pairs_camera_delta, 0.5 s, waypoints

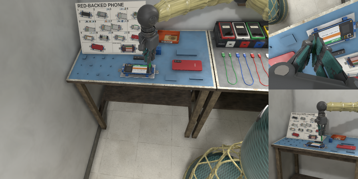R 77 -159 884, 10 58 81, -70 -54 47, 6. Base. Camera 1585, -9 -59 -81

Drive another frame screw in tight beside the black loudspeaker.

position x=+0 y=+4 z=+6 rotation rx=+5.7 ry=+34.5 rz=+48.4 grip=-6 | base forward=+0 left=+0 turn_left=+0.0
